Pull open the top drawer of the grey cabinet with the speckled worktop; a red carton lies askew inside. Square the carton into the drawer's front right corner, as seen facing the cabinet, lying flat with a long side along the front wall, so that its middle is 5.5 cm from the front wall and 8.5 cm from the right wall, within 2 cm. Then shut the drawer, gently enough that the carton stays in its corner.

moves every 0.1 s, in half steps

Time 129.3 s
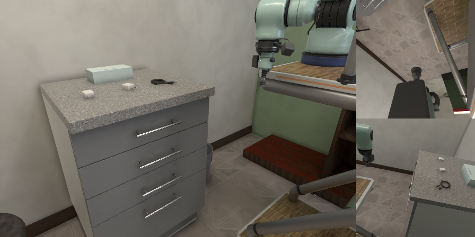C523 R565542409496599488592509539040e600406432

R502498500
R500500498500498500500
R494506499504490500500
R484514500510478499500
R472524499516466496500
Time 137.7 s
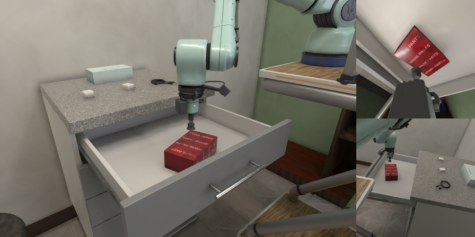C523 R510566388500600500462500592040e550460453

hold
hold
R502510502500500500460
R498524504
R497542506e492532499
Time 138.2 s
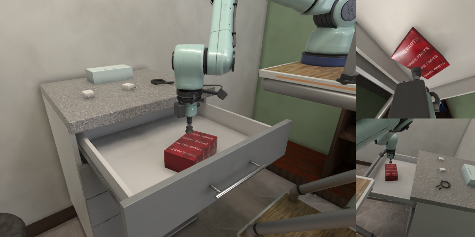C523 R509570389501600500462500592000e550462454

R497554506e490542497
R496546504e493536495
R498534502e495526494
R500526502e498520496
R502520502e498514496
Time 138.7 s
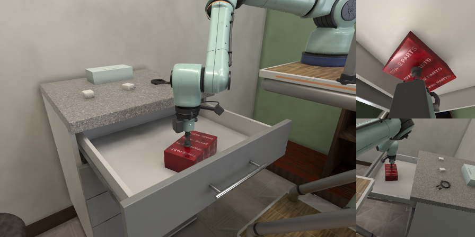C523 R508582390501600500462500592000e548471453

R504510500e500508498
hold
hold
R508494501
R517484504
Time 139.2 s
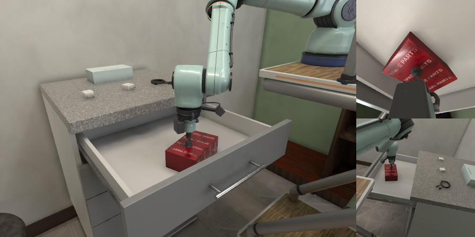C523 R509582390500600500462500592000e548471453

R517476504
R515476505
R510484503
hold
hold
hold
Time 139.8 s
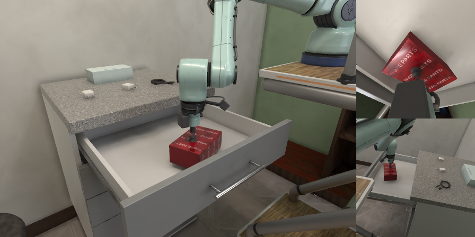C523 R512578391500600500462500592000e549466454

hold
hold
R498498498
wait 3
R510496503500504500500
R521496508500510500500
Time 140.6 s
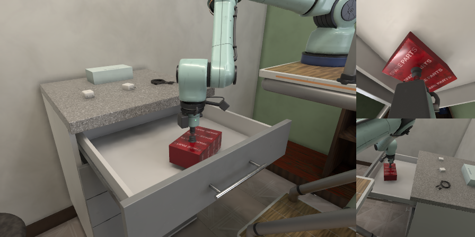C523 R512578391500600500463500593000e549466454

R538498514500516500500
R554498521502522500500e508464503
R565496526502528500500e512456503
R571498529500528500500e516454498
R571500527500524500500e515456492
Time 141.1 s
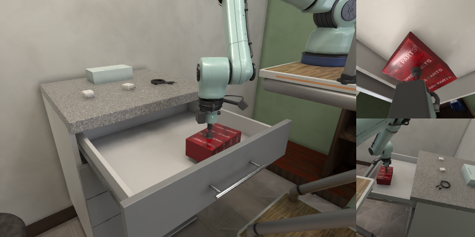C523 R527578397500600500484500599000e552455454

R567500526500520500500e515462490
R563498524500514500500
R561500524500508498500
R559502524
R554502523
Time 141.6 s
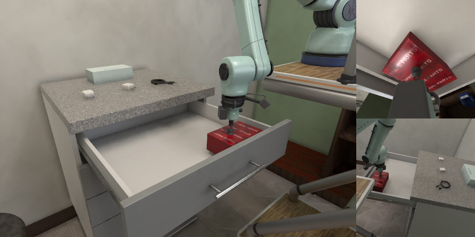C523 R543578404500600500495500600000e556447451

R540504516
R527510509
R516514502
R510514501500502500530
R504508500
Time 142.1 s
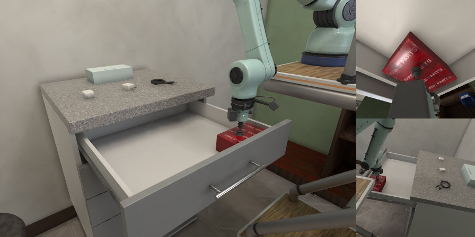C523 R551581407500600500496500600000e555448451

hold
hold
hold
hold
R502486500502498502500
R500468498506496503500
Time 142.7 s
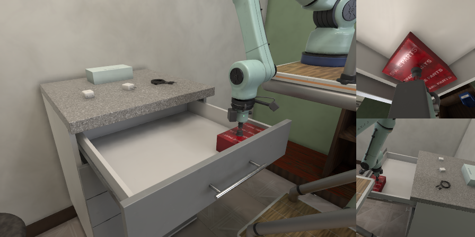C523 R551581407500600500496500600040e556447451

R499440490511494507500
R496420480517492510500
R498428458523488512500
R502450434530486515500
R504472415532486517500
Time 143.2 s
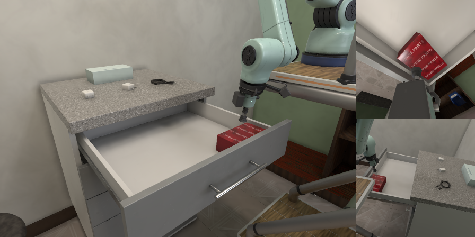C523 R550565397489598518487481597040e566435439

R505488405532486517500
R505498405532484517500
R505502407532484517500
R502516421530484517500e527568409
R500538438530484517500
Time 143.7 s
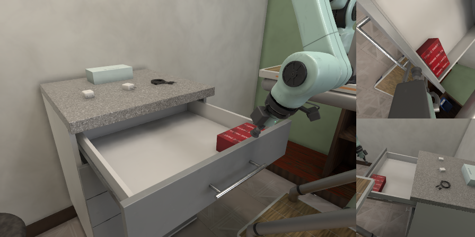C523 R551565373471585543479450584040e574449411

R497564466528486515500
R493580489523488514500
R488576505515492509500
R489562513
R491546515
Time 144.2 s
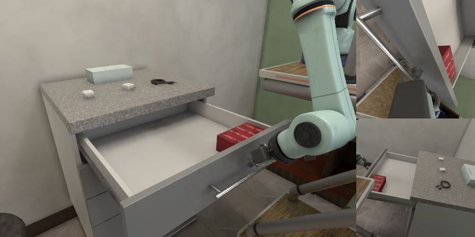C523 R548583369459573555477434572040e577470398

R491534513
R493526511
R495522511
R499512506
Re494506505
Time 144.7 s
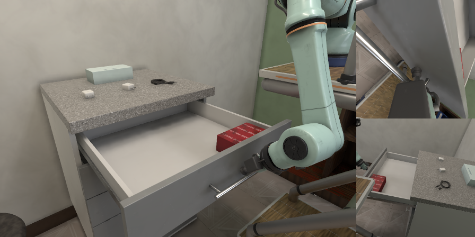C523 R546592372459573554477434572040e576476398

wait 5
R502498502
hold
hold
hold
R493498511500500502500
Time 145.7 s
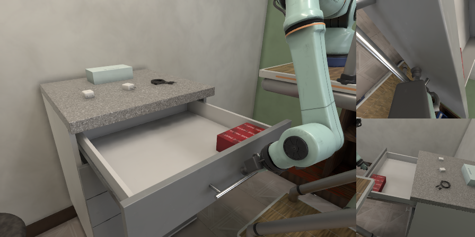C523 R546592372459573554477434572040e575476398

R484498524
R468496543502500502500
R452498565504500502500
R440498580
R436498585502500504500
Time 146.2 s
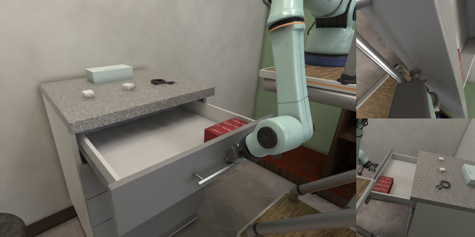C523 R535591387458572555478433571040e570473404

R434498587504500504500e464492548
R436498587504500502500
R434498589502500504500
R436498587502500504500
R434496589504502502500
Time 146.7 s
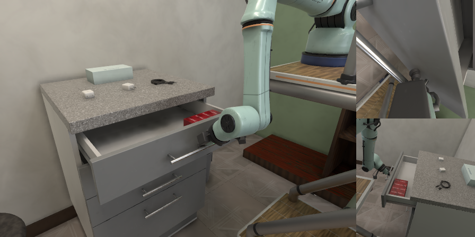C523 R517591410456569558480430568040e562472416

R434498589504500502500
R434498589502500504500
R436498587502500504500
R436496587504500504500
R440496582
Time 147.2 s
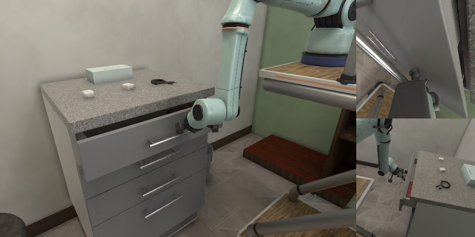C523 R500591433454566560482427566040e555472428

R450496567502500502500
R465498552502500502500
R479498532
R488496521
R492496517
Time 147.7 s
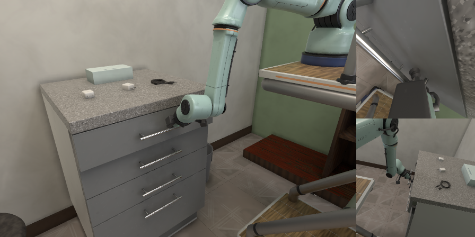C523 R492591443454565561482426565040e552474435

R490496517
R489496515
R491496515
R491496513
R495498511
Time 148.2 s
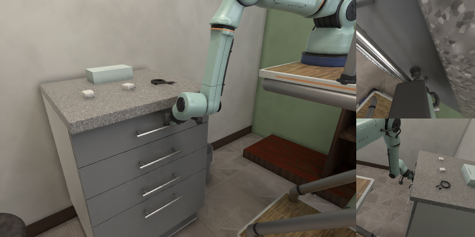C523 R489591447454565561483426565040e551474438

R499500506
R498498504
hold
hold
hold
R506488497
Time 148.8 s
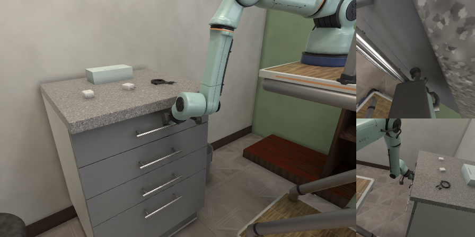C523 R488591448454565561482426565040e551474438

R511478491
R514470483e506474497
R520462474e510466495
R533458463
R543454448
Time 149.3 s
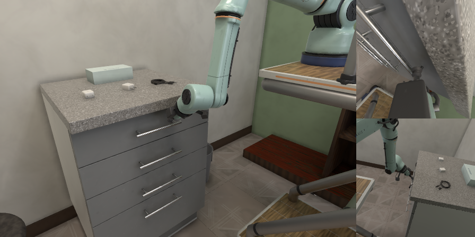C523 R494581440454565561482426565040e554466436

R550452437
R552454435
R550460439
R543466448
R532474461
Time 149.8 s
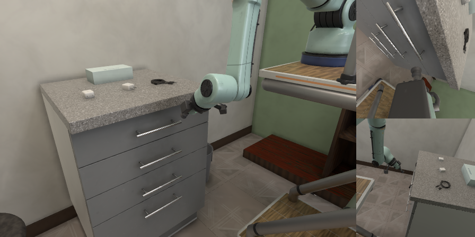C523 R507571424453565560482426565040e561455427

R520484476
R509492491
R504496498
hold
hold
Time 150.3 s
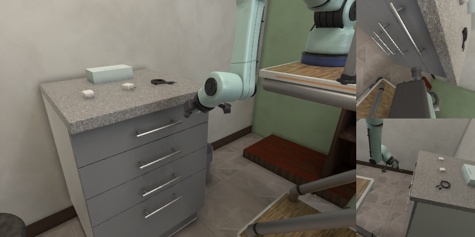C523 R508569422454565561482426565040e562453426

hold
hold
hold
hold
hold
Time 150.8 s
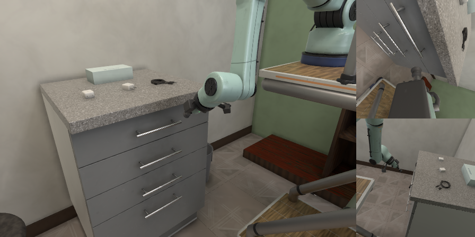C523 R508570422454565561482426565040e562453426

done
